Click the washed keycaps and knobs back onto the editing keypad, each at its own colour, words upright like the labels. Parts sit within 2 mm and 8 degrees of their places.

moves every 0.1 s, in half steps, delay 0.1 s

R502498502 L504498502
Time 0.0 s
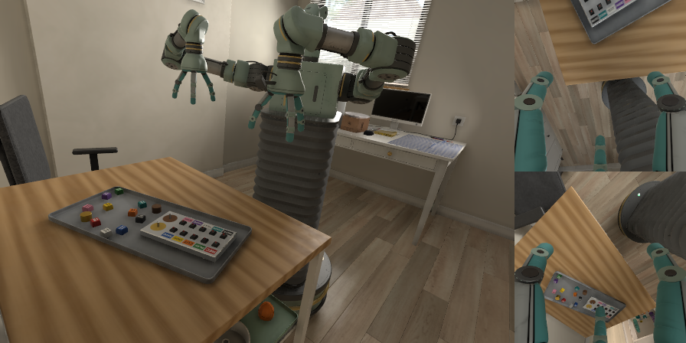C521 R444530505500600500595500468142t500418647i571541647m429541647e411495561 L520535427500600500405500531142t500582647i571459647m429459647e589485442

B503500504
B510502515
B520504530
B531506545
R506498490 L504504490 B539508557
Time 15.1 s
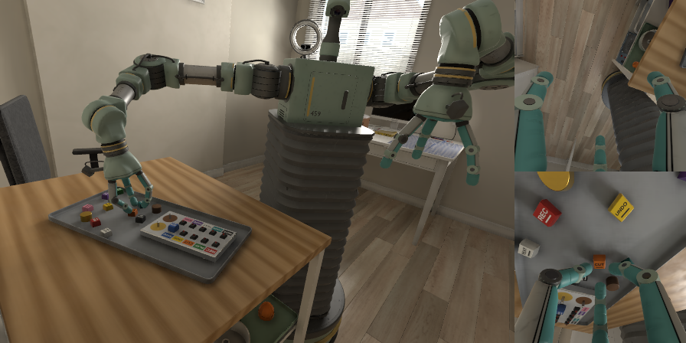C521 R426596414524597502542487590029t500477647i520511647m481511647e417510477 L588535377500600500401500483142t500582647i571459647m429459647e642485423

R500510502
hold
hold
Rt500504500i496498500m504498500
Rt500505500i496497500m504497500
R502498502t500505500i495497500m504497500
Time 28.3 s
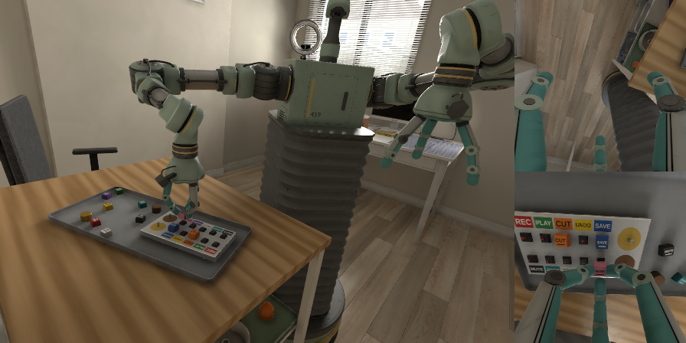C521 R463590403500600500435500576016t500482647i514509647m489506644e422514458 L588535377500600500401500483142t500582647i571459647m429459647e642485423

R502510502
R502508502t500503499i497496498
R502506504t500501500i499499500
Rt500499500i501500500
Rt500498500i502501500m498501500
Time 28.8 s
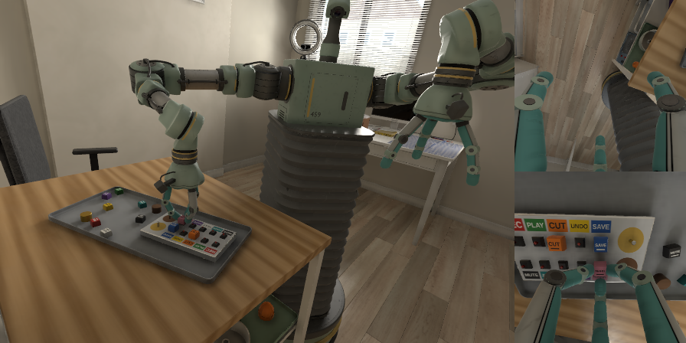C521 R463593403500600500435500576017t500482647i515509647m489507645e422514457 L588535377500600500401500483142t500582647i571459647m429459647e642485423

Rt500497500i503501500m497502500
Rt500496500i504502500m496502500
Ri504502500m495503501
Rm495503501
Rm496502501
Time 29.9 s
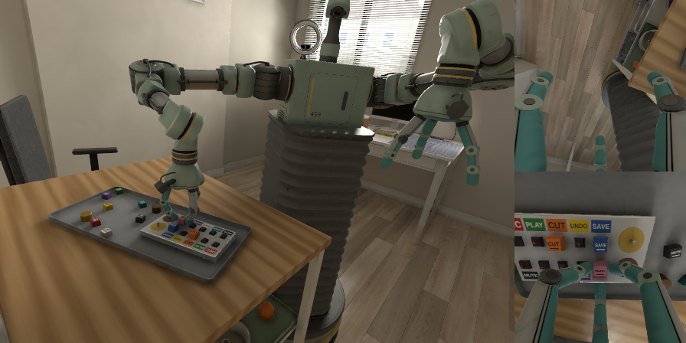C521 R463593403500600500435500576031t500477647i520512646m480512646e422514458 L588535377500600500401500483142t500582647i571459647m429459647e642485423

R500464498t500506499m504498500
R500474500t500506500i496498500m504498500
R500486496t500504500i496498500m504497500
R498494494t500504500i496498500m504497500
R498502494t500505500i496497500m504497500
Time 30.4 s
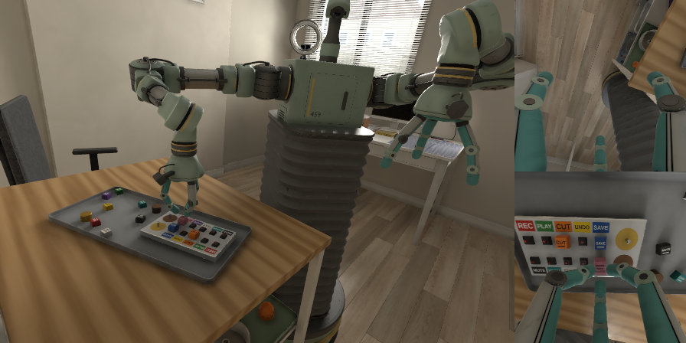C521 R462588402500600500435500576017t500485646i515509646m486508647e422513458 L588535377500600500401500483142t500582647i571459647m429459647e642485423

R500504496i496497500m504498500
R500506498t500505500i496497500m505498500
R502506500t500505500i496498500m505498500
R502510502t500505500i496498500m505497500
R502514502t500505500i496497500m505497500
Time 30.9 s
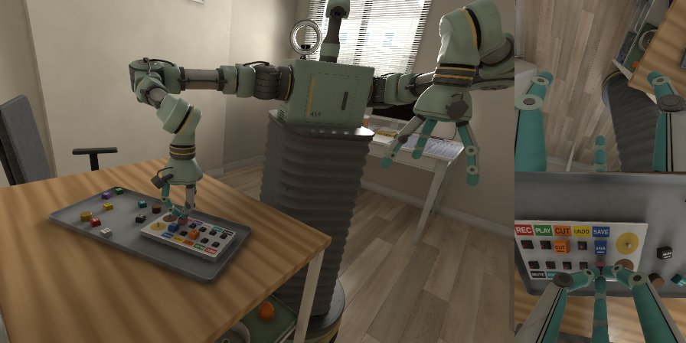C521 R462590401500600500435500576003t500492647i509506647m492505647e422513457 L588535377500600500401500483142t500582647i571459647m429459647e642485423

R502520502i496497500m505497500
R500528502i495497500
R500530502t500504498i495497497m505496497
Rt500510495i489494493m511492493
Rt500514492i483490489m517489488
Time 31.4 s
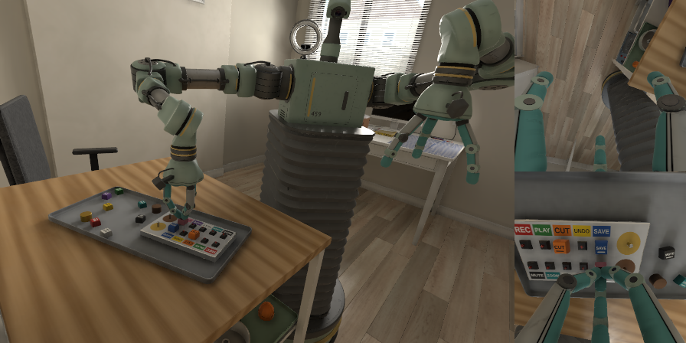C521 R463591401500600499436501576000t500495647i507505646m494505647e422514457 L589535378500600500401500483142t500582647i571459647m429459647e641485423

Rt500514492i483490489m517488488
hold
R496522504t500517490i479486485m522485484
R496502504t500530477i465478465m535477464
R492478502502502500500t500535470i460476454m540475453
R478468499502504500500t500525480i469482469m531480468
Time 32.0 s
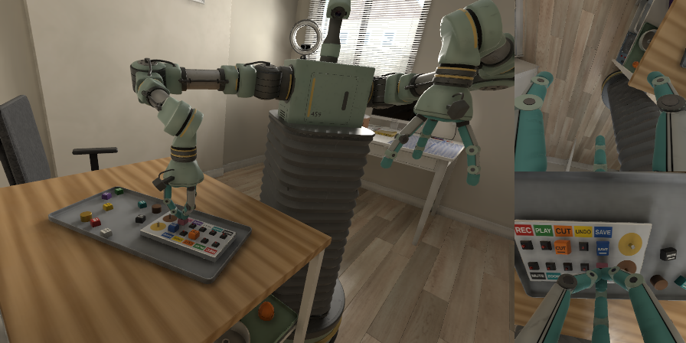C521 R462590401500600500436500576000t500496646i506504645m496504646e422513457 L589536377500600500401500483142t500582647i571459647m429459647e641485423

R460462493500508500500t500501494i492495491m507494491
R432474486498512500500t500484500i511506500m487505500
R407484478498516500500t500483502i513508502m485507502
R389494471500518500500t500487503i512508503
R383500467500518500500m493504502
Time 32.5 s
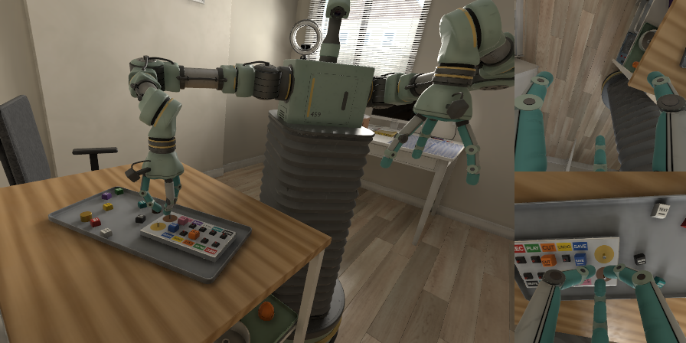C521 R446586397501600500443500582024t500479646i516510646m483509646e420512462 L588535377500600500401500483142t500582647i571459647m429459647e642485423

R383516467500518502500
R387530469500518502500
R407534476500514502500
R432526484498510502500
R462516491498506502500
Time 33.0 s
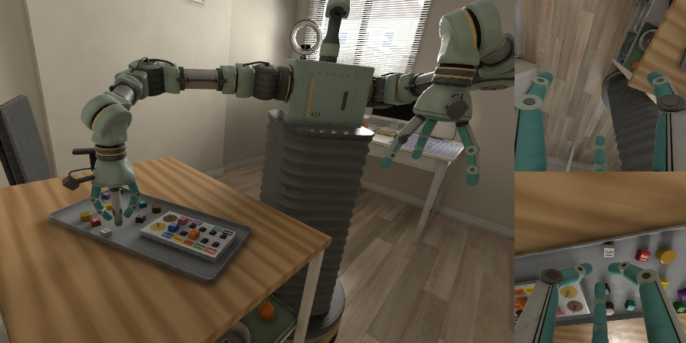C521 R423592390501600501453500589029t500478647i519511646m481511647e421513459 L588535377500600500401500483142t500582647i571459647m429459647e642485423

R484508496
hold
hold
hold
R502512504
R500524504
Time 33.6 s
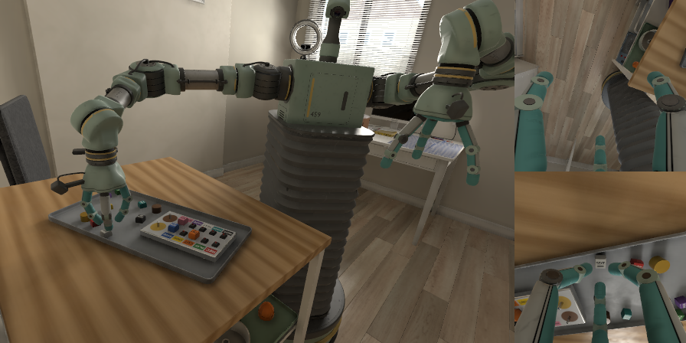C521 R421593390500600500455500589029t500478647i519511646m481511647e422514458 L588535377500600500401500483142t500582647i571459647m429459647e642485423

R500530502
R502522502
hold
hold
R502496502
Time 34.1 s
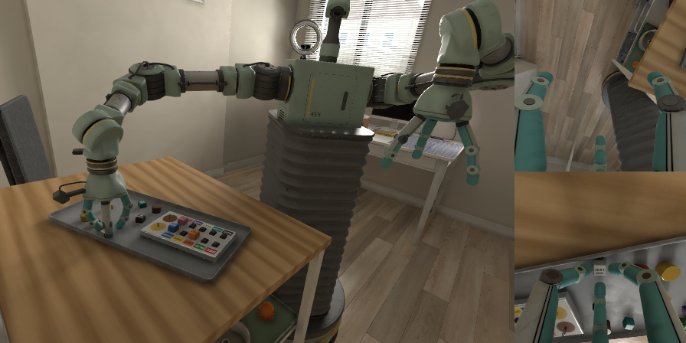C521 R420599390500600500455500589029t500478647i519511646m481511647e422515457 L588535377500600500401500483142t500582647i571459647m429459647e642485423

Rt500505500i497498500m504498500
Ri496498500m505498500
R502498502t500506500i496498500m505497500
Rt500501500i498499500m501499500
R502498502t500503498i496497498m504498498
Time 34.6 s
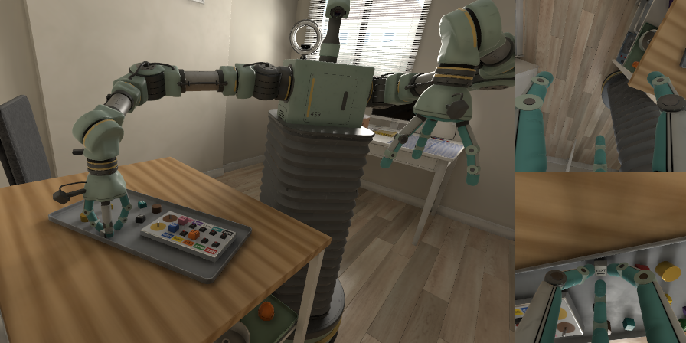C521 R420599390500600500455500589020t500483647i517510647m485508647e422515457 L588535377500600500401500483142t500582647i571459647m429459647e642485423

Rt500504498i495496497m505497497
Rt500505498i494496497m505497497
hold
Ri496495498
Rm501500500
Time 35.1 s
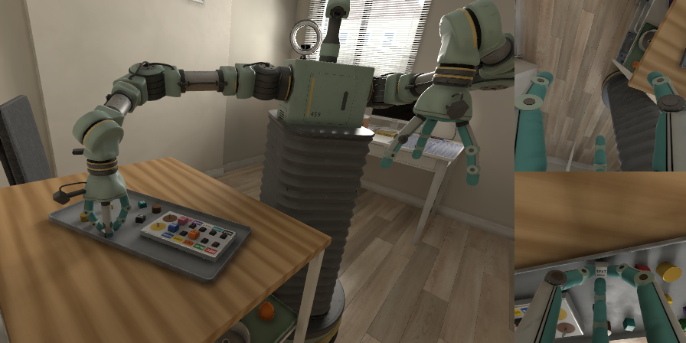C521 R420599390500600500455500589015t500484646i515511646m490505644e422515457 L588535377500600500401500483142t500582647i571459647m429459647e642485423

hold
hold
R522472505500498500500
R546446509500496500500
R582426512500490500500
R607428519500488500500
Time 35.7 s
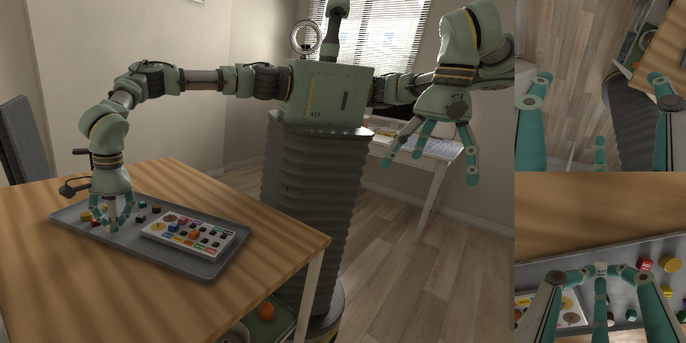C521 R427592391500600500453500588014t500484646i515510646m491506644e421513459 L588535377500600500401500483142t500582647i571459647m429459647e642485423

R625448521500484500500
R629474521500484500500
R631492521500484498500i497494498e511502466
R631498521500484498500e515502460
R631498521500484498500
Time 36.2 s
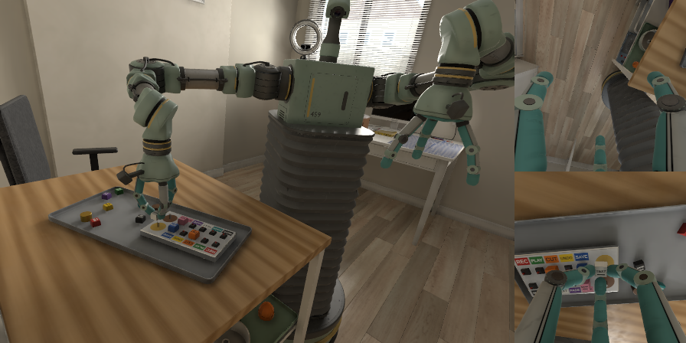C521 R455586395500600500442500582015t500484646i515510646m491506644e422512456 L588535377500600500401500483142t500582647i571459647m429459647e642485423

R627498521500484500500
R604504517502488500500
R578510514500492500500
R544512509
R520510505500498498500
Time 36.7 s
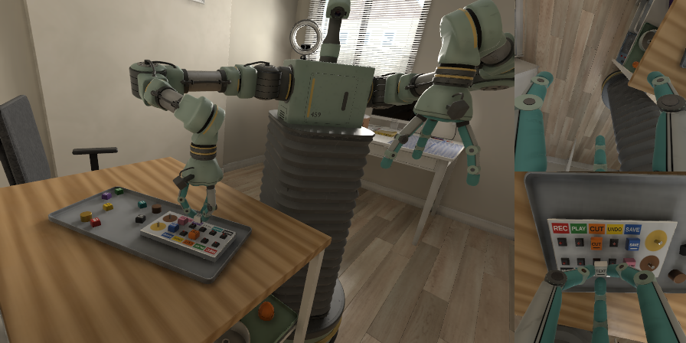C521 R477588398500600500435500576015t500484646i515510646m491506644e427515446 L588535377500600500401500483142t500582647i571459647m429459647e642485423

hold
hold
hold
hold
R500506504500504502500
R500516504500506502500i497494498m499500500
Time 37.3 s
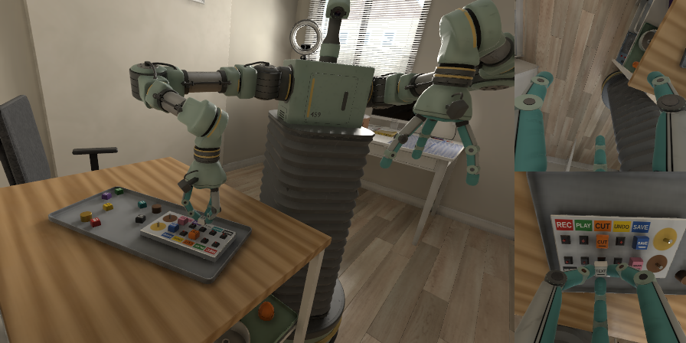C521 R477589398500600500436500576015t500484646i515510646m491506644e427515446 L588535377500600500401500483142t500582647i571459647m429459647e642485423

R500520504500506500500
R500516502m499500501
R502510502i497495498
R502506504t500503499i498496499
R502504502t500501500i499499500m500500499
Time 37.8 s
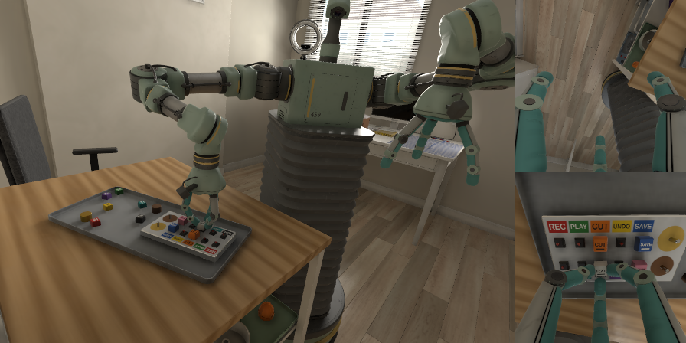C521 R477593398500600500438500578016t500483647i516509646m490506645e428517446 L588535377500600500401500483142t500582647i571459647m429459647e642485423

Rt500499500i501500500
Rt500498500i502501500m498501500
Rt500497499i503501499m497502500
Rt500496500i503502500m496502501
Ri502501500m497502500
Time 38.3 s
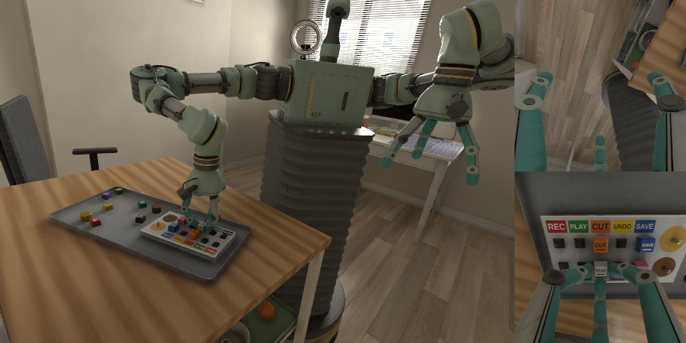C521 R477593398500600500438500578022t500480646i519511646m487507644e428517446 L588535377500600500401500483142t500582647i571459647m429459647e642485423

Rm496503501
Rt500499500m495503502
hold
hold
R502480502m498501501
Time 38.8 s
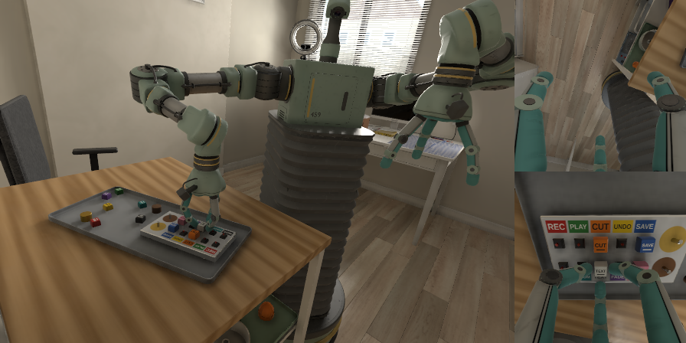C521 R477593398500600500438500578028t500478647i519512646m482510646e428517446 L588535377500600500401500483142t500582647i571459647m429459647e642485423

R502466502t500504500i497498500m503498500
R500462500t500505500i496497500m504498500
R500474498t500505500m504497500
R498486496t500505500i496497500m504498500
R498494492t500505500i496498500m504498500
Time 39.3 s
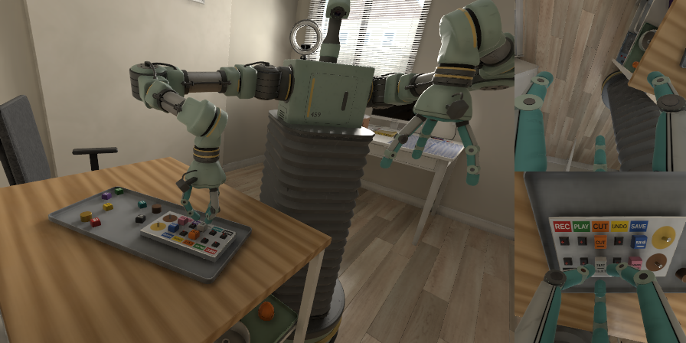C521 R477588397500600500438500578018t500484647i516509647m486508647e427515446 L588535377500600500401500483142t500582647i571459647m429459647e642485423

R498500494t500505500i496498500m504498500
R500504496t500505500i496498500m504497500
R500506500t500505500i496498500m504497500
R500508500t500505500i496497500m505497500
R500510502t500505500i495497500m505498500
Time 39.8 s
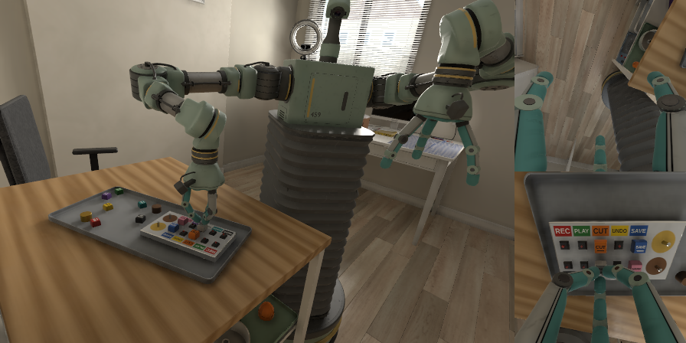C521 R476589396500600500438500578004t500492647i510506647m491505647e428516445 L588535377500600500401500483142t500582647i571459647m429459647e642485423

R500516502t500504500i495497500m505497500
R502520502i495497499
R500530504t500506497i493496496m508495496
R500530502t500512494i487492492m514491491
R498530502t500515491i482490488m519488487
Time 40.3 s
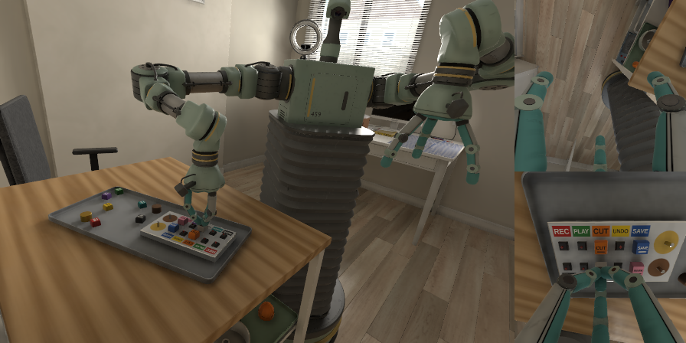C521 R477591396501600499438501578000t500494647i507504647m494505647e428516445 L589535378500600500401500483142t500582647i571459647m429459647e641485423

Rm518488488
hold
hold
R496502504t500518489i478487484m522485483
R494480504t500523484i472483476m529482475
R476468513504494500500t500514490i481488484m519487484
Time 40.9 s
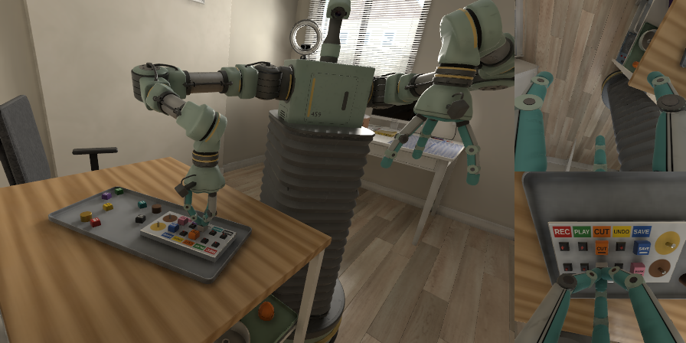C521 R476591396500600500437500578000t500495646i506504646m495504646e428516445 L589536377500600500401500483142t500582647i571459647m429459647e641485423

R455462525506488498500t500494498i501500496m499499496
R421472544512478498500t500480500i515508500m484508500
R395484557516470496500t500481501i516510501m483509501
R376492561520464495500
R368496564520462495500i507504501
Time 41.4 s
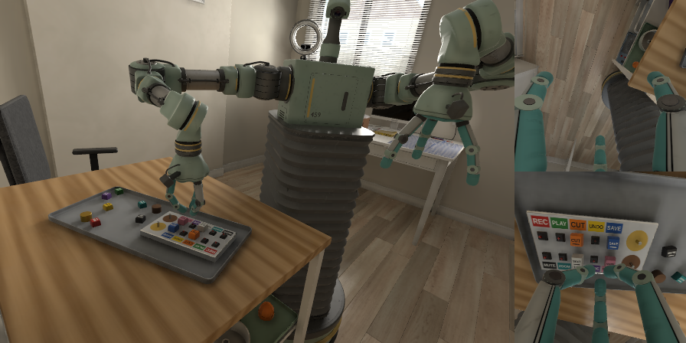C521 R461586403502600508427496568028t500477646i519511646m482511646e421512459 L588535377500600500401500483142t500582647i571459647m429459647e642485423

R368496564522462497500t500498500
R368496564522462499500
R370496563522462501500
R370496563520462503500
R370496563520460503500
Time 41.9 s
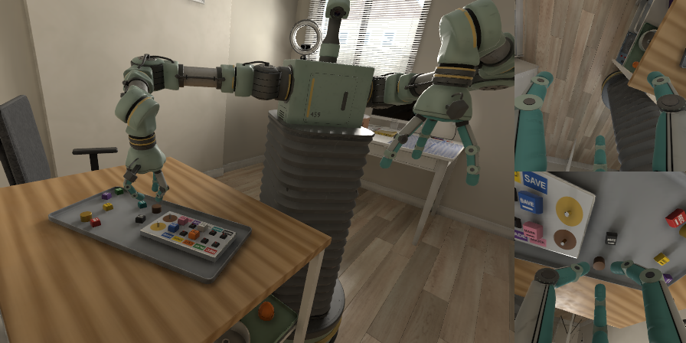C521 R431585418499597525411488543036t500474646i523513646m478513646e418510472 L588535377500600500401500483142t500582647i571459647m429459647e642485423

R370500563520460505500
R372514561520462505500
R378528561520464507500
R399532551516468508500
R427526538512476506500
